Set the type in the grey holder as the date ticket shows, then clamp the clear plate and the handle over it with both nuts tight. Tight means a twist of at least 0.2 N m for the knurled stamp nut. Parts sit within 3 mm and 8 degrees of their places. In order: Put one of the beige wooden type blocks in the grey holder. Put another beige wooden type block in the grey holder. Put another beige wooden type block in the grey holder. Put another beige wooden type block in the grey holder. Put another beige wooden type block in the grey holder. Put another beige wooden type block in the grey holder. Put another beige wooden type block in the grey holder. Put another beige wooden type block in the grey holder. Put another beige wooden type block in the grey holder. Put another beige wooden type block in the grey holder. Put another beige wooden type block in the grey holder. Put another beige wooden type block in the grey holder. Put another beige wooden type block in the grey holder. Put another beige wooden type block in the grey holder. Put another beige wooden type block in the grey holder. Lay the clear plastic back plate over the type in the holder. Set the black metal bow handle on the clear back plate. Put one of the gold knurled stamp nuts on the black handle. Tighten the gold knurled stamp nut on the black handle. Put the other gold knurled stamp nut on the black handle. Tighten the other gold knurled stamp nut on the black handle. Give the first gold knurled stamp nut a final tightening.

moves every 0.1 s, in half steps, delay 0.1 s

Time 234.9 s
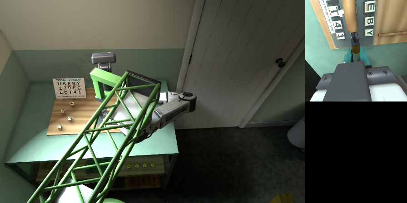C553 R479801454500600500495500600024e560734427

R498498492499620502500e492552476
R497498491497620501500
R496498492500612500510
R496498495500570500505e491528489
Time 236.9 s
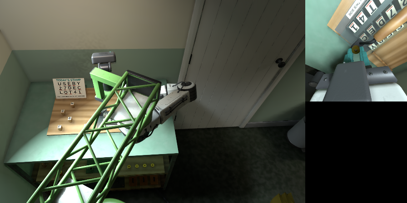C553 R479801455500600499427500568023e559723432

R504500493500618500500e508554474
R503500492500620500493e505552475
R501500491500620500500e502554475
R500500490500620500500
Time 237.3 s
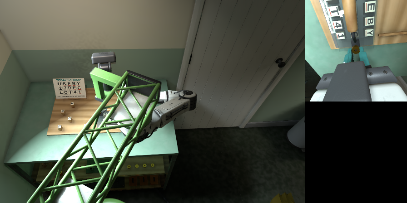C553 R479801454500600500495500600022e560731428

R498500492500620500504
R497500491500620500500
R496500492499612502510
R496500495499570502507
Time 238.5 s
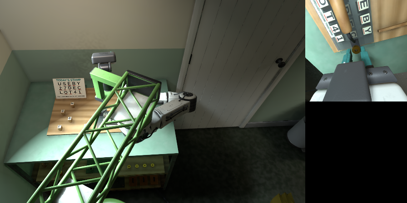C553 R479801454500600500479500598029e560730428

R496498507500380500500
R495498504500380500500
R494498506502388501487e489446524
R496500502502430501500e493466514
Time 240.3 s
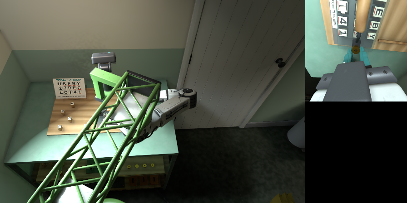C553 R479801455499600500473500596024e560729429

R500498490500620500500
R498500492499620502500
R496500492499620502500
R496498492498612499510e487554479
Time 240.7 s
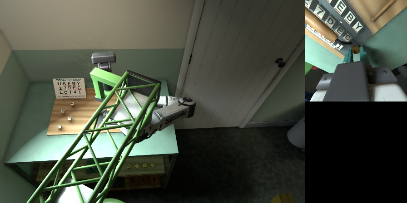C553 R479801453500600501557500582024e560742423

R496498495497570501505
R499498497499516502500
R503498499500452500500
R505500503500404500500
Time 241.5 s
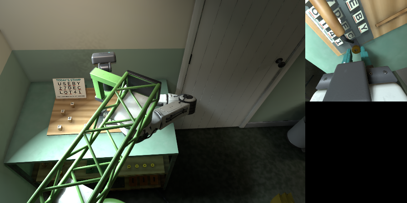C553 R479801454500600500501500600029e560734427

R497498508500380500500
R497500508500380500500
R496500507500380500500e489444527
R494498506500388500487e488446525
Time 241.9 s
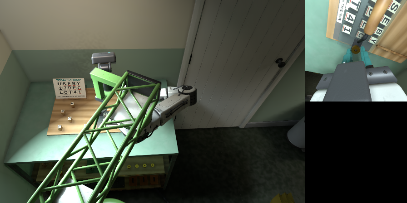C553 R479801456500600500423500564029e559722432

R496498502500430500500e492464516
R498498499500484500500
R502500497500548500500
R505500496500596500500
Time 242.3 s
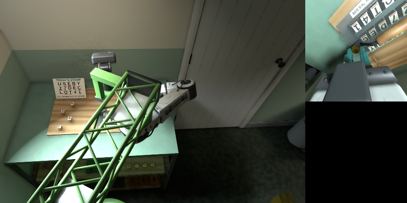C553 R478801456500600500414500551024e558719434

R504500493500616500500
R503500492500620500500
R501500491500622500491
R501500491502620501500e505556472
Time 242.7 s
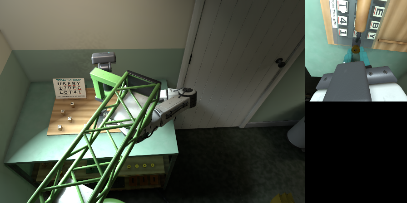C553 R479801454500600500484500599024e560732428

R498500492501620503500e500556471
R497500491499620502500
R496500492499620502500
R494500494499612502510
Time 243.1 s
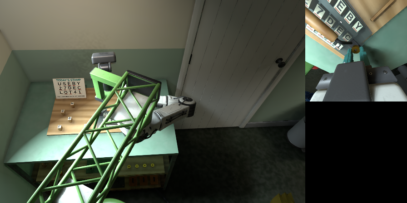C553 R479801453500600500566500575023e559744422

R495500497500570500506
R498500499500516500500
R502500501500452500500
R505500503498404499500e515442524
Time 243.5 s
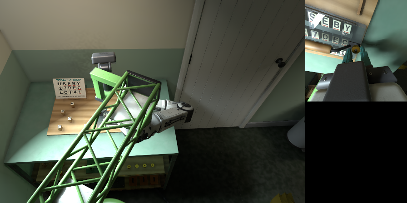C553 R478801452500600501577500563029e558748421

R506498506498384499500
R503498507500380500500
R500500507499380502500
R500500507500380500500e501438527
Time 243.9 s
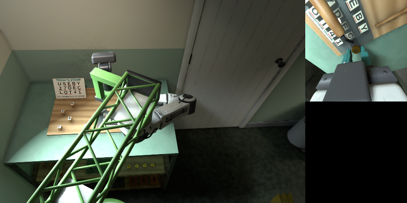C553 R479801454500600500501500600029e560734427

R499498509500380500500
R496498507500380500500
R494500506500380500500
R495498504502388501487
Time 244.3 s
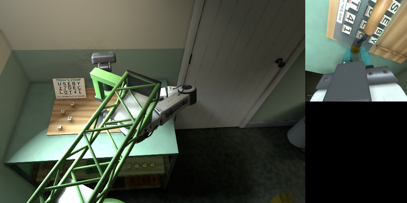C553 R478801455500600500423500564029e559722433

R496498502502430501500
R500498500500484500500e497488505
R503500499500548500500
R505500496499596502500
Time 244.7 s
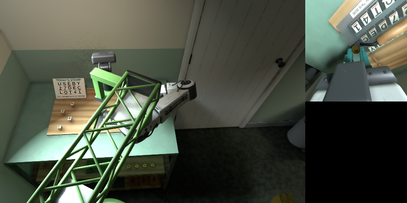C553 R478801456500600500414500551024e558720434

R506500494499616502500
R504500493500620500492e511552473
R503500492500620500500e504552476
R501500491500620500500e500556476
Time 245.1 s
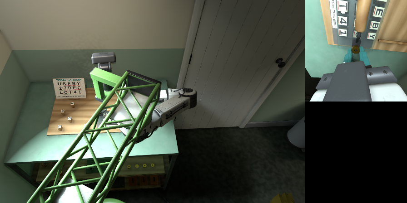C553 R479801455500600500473500596023e560728429

R498500492498620499500e498560474
R497500491498620499500
R496500492499620502500
R494500494499612502510
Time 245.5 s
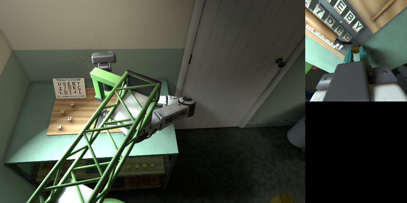C553 R479801453500600500566500575022e559745422

R496500495500570500507
hold
hold
hold
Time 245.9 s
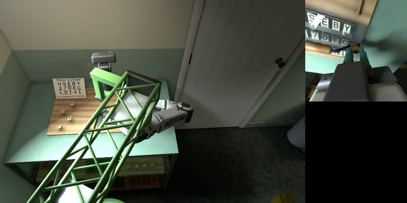C553 R478801452500600500586500551030e558750420

hold
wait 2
R502500504500450500500e510466514
R504500505500402500500
R506498506500382500500
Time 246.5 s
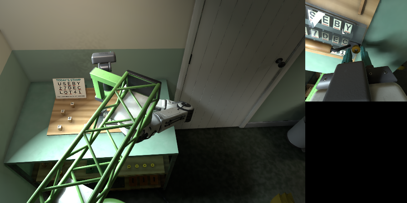C553 R479801453500600500571500571029e559743423

R503498507500380500500
R502498508500380500500
R500500507500380500500
R497500508500380500500e497438529
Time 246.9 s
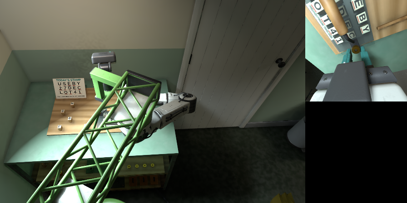C553 R479801454500600500490500600029e560731428

R496498507500380500500e493440529
R494498506500380500500e488442528
R495498504500388500487
R496500502500430500500
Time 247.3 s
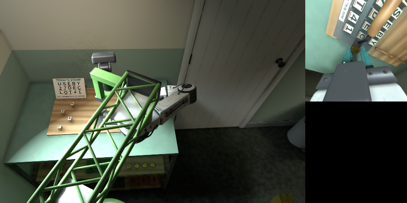C553 R478801456500600500417500556029e558719434

R500500500500484500500
R504500498500548500500
R505498496500596500500
R504498493500616500500
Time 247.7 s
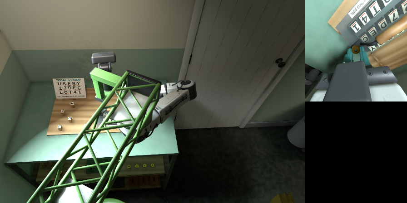C553 R478801456500600500420500559024e559722432

R504498493500620500500e511552473
R503498492500620500492e508552474
R501498491500620500500e505556472
R498498492502620501500e500560471
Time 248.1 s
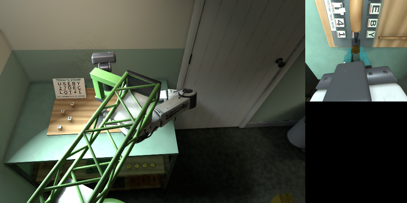C553 R479802454500600500495500600023e560734427

R497498491500620500500
R496498492499620502500
R494498494499612502510
R496498495500570500506
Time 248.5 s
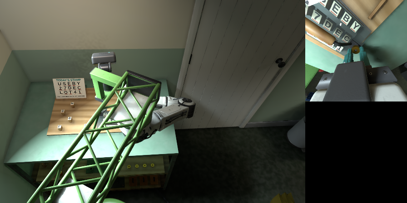C553 R479802453500600500574500567023e558748421

R499498497500516500500
R502500501499452502500e509468511
R504500505499404502500
R506500506500384500500
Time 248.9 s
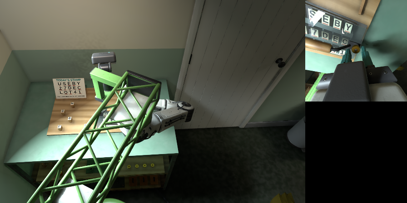C553 R479801453500600500571500571033e559743422

R503500507500380500500
R500498507500380500500e504436529
R500498507500380500500
R497498508500380500500
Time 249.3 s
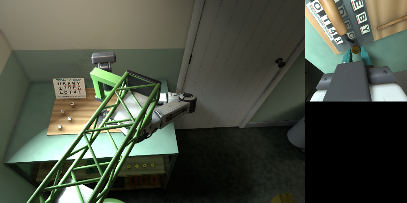C553 R479801454500600500490500600029e560730428

R496500507500380500500
R494500506502380501500e489442527
R495498504502388501487
R496498502500430500500
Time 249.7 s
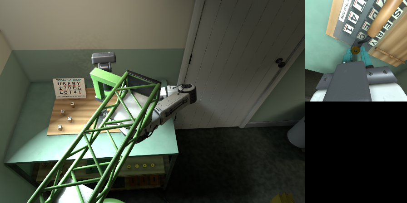C553 R478802456500600500417500556029e558719434

R500498500500484500500
R504500498500548500500
R505500496500596500500
R504500493499616502500
